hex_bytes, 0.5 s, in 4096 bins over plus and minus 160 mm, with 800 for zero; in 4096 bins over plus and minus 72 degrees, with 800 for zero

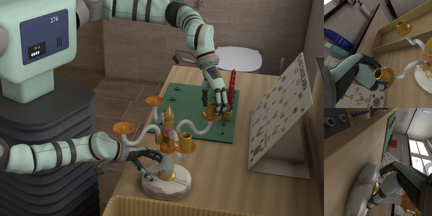R 1 782 1038, 74 59 -32, 45 -8 89, 80, tips 2 -6 103, 13 88 104, 3 85 105. L 156 572 1062, -3 100 -1, -55 -1 83, 43, tips 13 -12 105, 20 -67 105, 5 -67 106. Base. Camera 818, 1 48 88, 100 -2 0

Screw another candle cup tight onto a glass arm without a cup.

8008008008008008000718008008008008008008008008007FC7ED7FA7FD7FD2659627FC7AC80080084180080084E801800800800
